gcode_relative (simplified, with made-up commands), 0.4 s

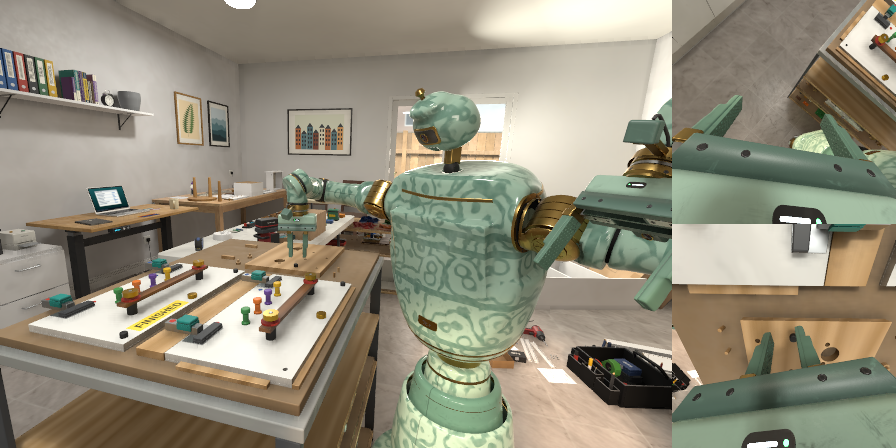R 337 -360 90, 1 1 -100, 80 -61 0, 31. L 369 372 254, 54 -22 -81, -38 -92 -1, 110. Base. Camera 809 489 376, -57 -80 -20, -81 58 2

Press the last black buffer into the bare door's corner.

T1 G91 G1 X-7.1 Y-24.0 Z-12.8 A-0.2 B0.2 C6.0 S30.9
